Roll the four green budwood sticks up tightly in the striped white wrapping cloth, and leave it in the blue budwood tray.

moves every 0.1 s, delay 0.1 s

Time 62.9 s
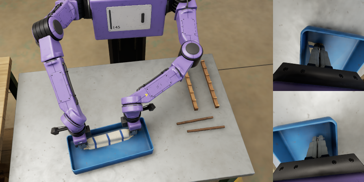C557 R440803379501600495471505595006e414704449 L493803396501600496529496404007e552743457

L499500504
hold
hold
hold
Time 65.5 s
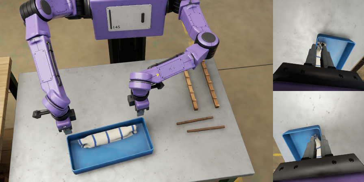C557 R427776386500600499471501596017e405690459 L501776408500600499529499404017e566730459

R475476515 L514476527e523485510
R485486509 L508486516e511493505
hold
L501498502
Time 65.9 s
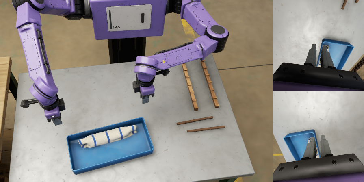C557 R419768390500600499471501596017e398685467 L505768417500600499529499404017e575725462

hold
R500499500
hold
L504501500500500500529
L510503499
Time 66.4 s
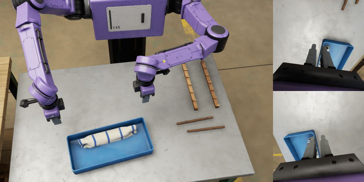C557 R418768391500600500471500596017e398685467 L505768417500600500529500404017e575724462

L521507497
L534512496500501500500
L548516494500502500500e532515515
L560520493500502500500e538520520
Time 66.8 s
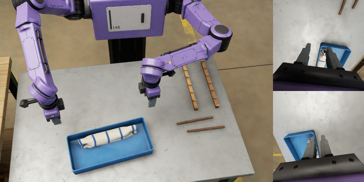C557 R418768390500600500471500596017e398685467 L512771416500600500529500404046e579725464

L568523492500502500500e541523524
L572524492500502500500e540521528
L573525492500503500500e536518528
L572525492e533518530
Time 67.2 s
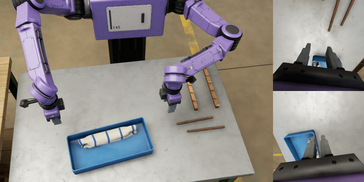C557 R418768390500600500471500596017e398685467 L534778414499600500526500403046e592732472

L567527492500503499500e527516527
L560530493e520517522
L548537495
L535541496500501500500
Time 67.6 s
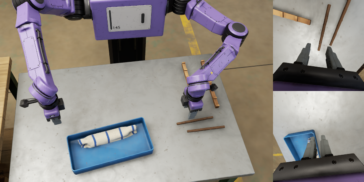C557 R418768390500600500471500596017e398685467 L554786412500600500523500403046e601738481

L521541498
L511538499
L504531500e499514502
L501522500
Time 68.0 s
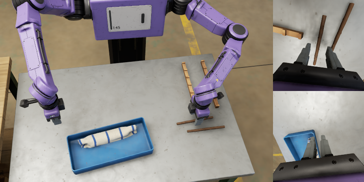C557 R418768390500600500471500596017e398685467 L563800411500600500522500403046e603743485

L500512500
L500506500
hold
hold
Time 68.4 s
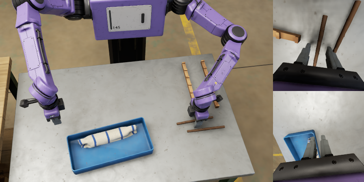C557 R418768390500600500471500596017e398685467 L563805411500600500522500403046e603746485

hold
L500500500500500500460
L500500500500500500460
L500500500500500500468
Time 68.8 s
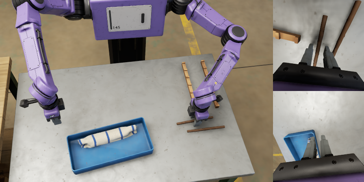C557 R418768390500600500471500596017e398685467 L563805411500600500522500403032e603746485

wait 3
L500499501
L500495501
L500490500
L499481500
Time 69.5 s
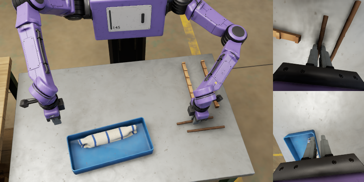C557 R418768390500600500471500596017e398685467 L563804411500600500522500403012e603746485

L497472501
L490464505e500487497
L480462510
L465468517
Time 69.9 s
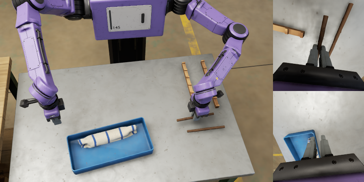C557 R418768390500600500471500596017e398685467 L562795412500600500522500403012e604743485

L452477522
L440488528e489492486
L432495532e484496482
L428499535e480498479
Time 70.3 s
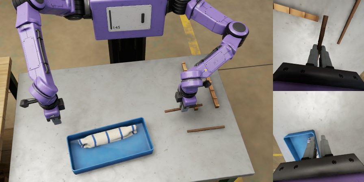C557 R418768391500600500471500596017e398685467 L546788419500600499523499403012e602738482

L427500535e475498476
L432506533e473500476
L440513529e471503477
L454523522e476511483
